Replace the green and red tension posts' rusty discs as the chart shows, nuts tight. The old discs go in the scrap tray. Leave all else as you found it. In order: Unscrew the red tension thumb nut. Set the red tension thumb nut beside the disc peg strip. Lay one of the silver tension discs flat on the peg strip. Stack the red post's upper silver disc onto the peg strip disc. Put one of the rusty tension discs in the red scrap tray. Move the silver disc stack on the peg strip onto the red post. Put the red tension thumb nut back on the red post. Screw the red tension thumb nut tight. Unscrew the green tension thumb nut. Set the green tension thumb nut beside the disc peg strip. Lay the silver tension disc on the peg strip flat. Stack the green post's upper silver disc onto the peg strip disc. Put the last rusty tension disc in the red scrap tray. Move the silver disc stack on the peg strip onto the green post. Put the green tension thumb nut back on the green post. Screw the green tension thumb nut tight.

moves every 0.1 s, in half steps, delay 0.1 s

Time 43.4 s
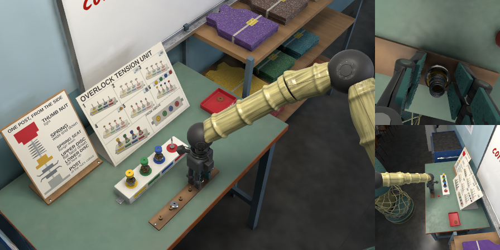C548 R511816467500600500566500575042e608686461

R499498497500500500500
hold
R500500500
hold
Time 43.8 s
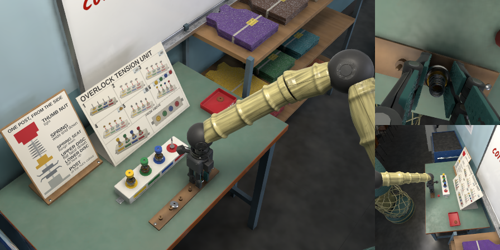C548 R511815467500600500567500574029e607685461

hold
R500488500
R500476500
R500466500
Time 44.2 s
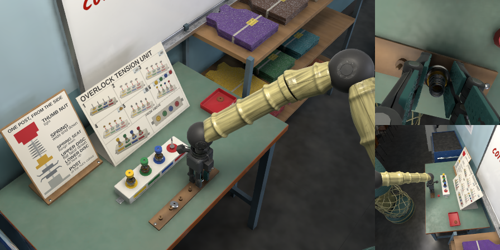C548 R511814467500600500567500574029e608685461

R500462500e515488498
R496452505e517486499
R492442512e514482494
R477430526e508488494
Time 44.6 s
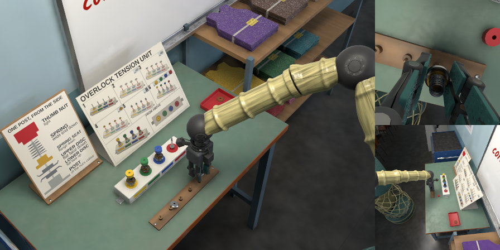C548 R510804468500600500567500574029e611681460

R463428543e497498497
R451440564e480514502
R441458576e463530505
R437476581e452540506
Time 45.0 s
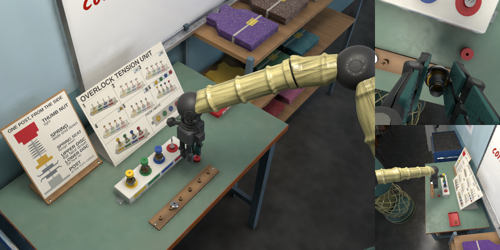C548 R502790479500600500567500574029e610681459

R438486579e446546506
R445496569e448546505
R455504555e455542503
R470512537
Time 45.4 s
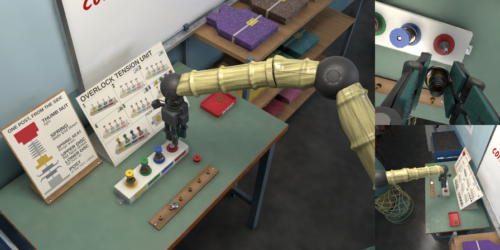C548 R489788495500600499567500574029e599691461

R485518521
R494514506
R497504501
hold
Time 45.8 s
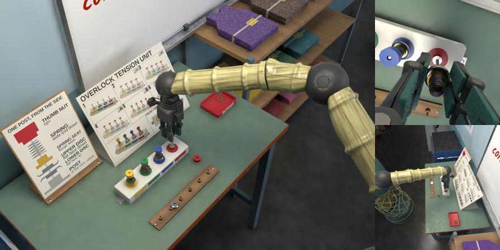C548 R486790499500600500567500574029e595696461

hold
R501510498
R501520498
R500522500
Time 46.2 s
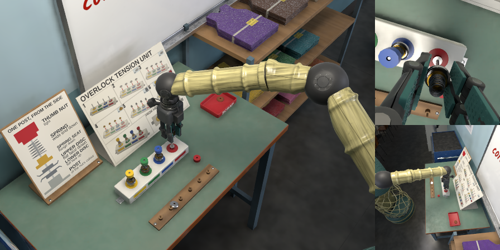C548 R486792499500600500567500574029e594696461

R500516500
R500512500
R500510500
R500510500
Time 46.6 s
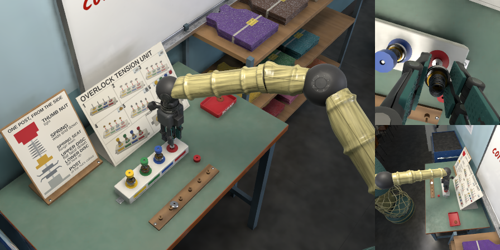C548 R486795499500600500567500574029e594698462

R501510498
R501508498
R500508500
hold
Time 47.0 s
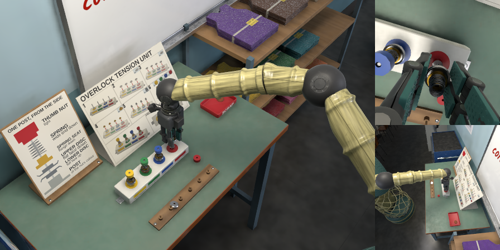C548 R486798499500600500567500574029e593699462

hold
hold
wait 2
R500510500
R500520500
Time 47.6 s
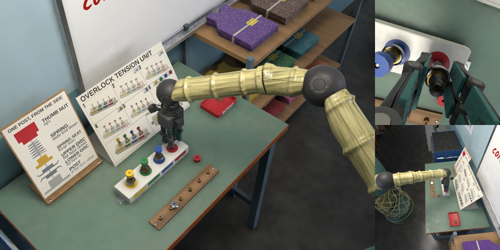C548 R486798499500600500567500574029e593699462

R500530500e498520508
R500534500
R501530498
R501520498500500500513
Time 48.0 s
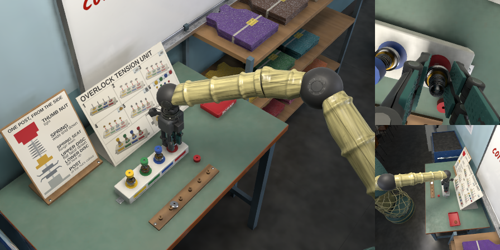C548 R486804499500600500567500574029e593703463

R500510500
hold
hold
hold
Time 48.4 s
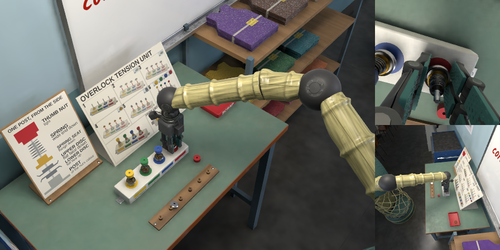C548 R486807499500600500567500574030e592704463

hold
hold
hold
R501486498
R501468498
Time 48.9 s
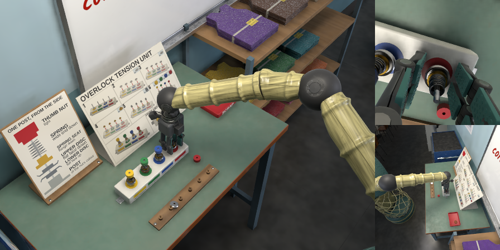C548 R486807499500600500567500574042e592704463

R500448500
R501436498e510474495
R503436497
R508442496
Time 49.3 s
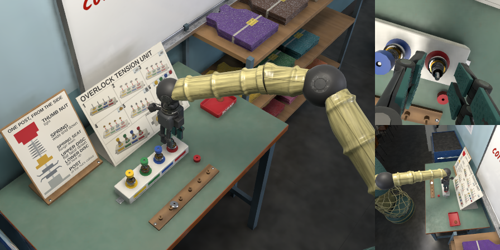C548 R486795499500600500567500574042e594699462

R526460491
R547476485
R569494480e566464510
R579510474e574468513
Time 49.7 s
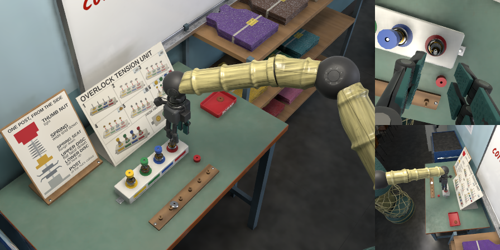C548 R494788497500600500567500574042e600691461

R575532475e561480513
R558548481e542494513
R535560490e517512514
R514560496e498522512
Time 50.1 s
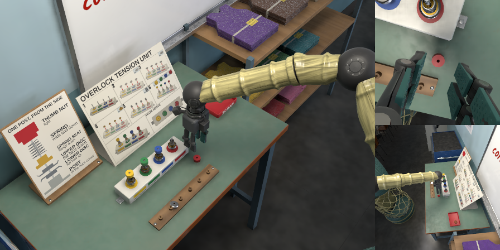C548 R508796492499600500567500574043e614686464

R505550497e491522510
R501534498e492516506
R500514500
hold
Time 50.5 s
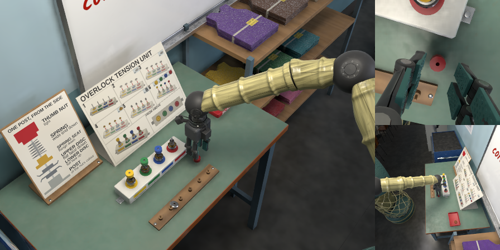C548 R510805492500600500567500574043e613690466

hold
hold
R498514499
R498528499
R498542499
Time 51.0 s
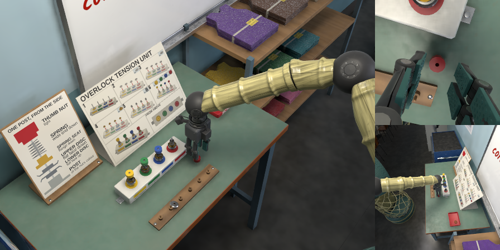C548 R510806492500600500567500574042e612691466

R498548499
R498540499e491524510
R500526500
R502514501
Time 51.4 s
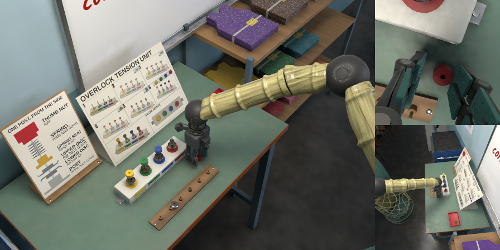C548 R509816492500600500567500574043e610696468

hold
hold
R498498499500500500460
R500500500500500500460
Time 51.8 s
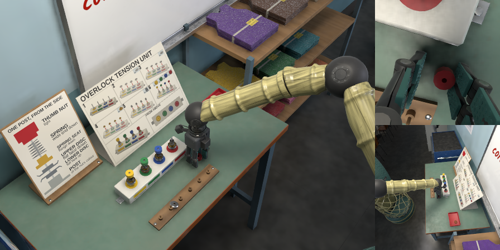C548 R509817492500600500567500574043e609697468

R501500498500500500464
hold
hold
hold
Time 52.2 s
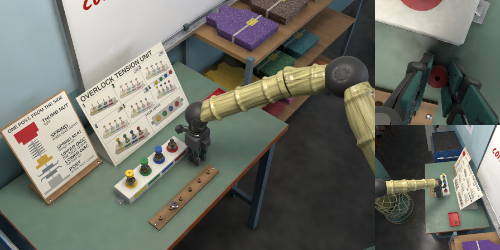C548 R509817492500600500567500574023e609697468

R500486500500498500500
R500470500500496500500
R500452500500496500500
R499438497500496500500e516472490
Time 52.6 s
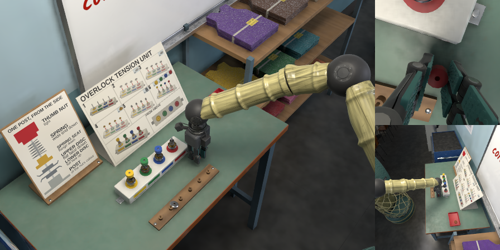C548 R509813492500600500565500576023e610695468

R496420499500496500500e518468489
R491410501501496498500e515466486
R475416507e496478486
R454432513500496500500
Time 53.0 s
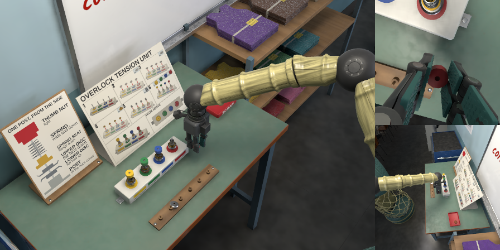C548 R508795493500600500563500577023e614688465

R433454521500496500500
R421472524500496500500
R426490521500496500500
R440502519502496501500
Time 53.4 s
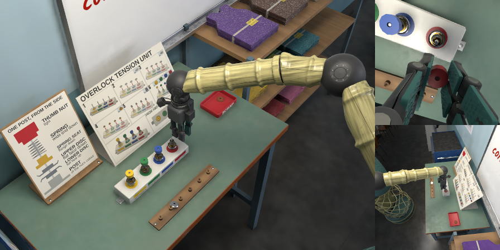C548 R493786497500600499561500579023e604690462

R463514511502496501500
R482518505
R493514502501498503500
hold
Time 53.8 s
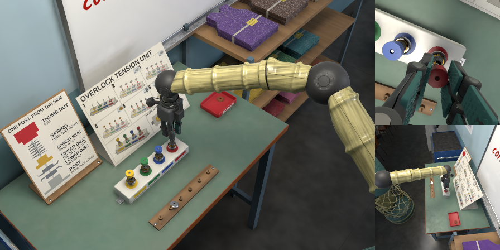C548 R486789499500600500559500581023e595696461

hold
hold
R501508498e500510506
R501516498
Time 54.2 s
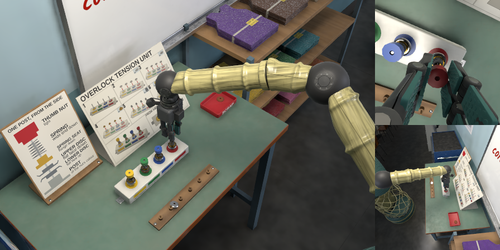C548 R486789499500600500559500581023e595696461

R500518500
R500514500
R501512498
R500510500
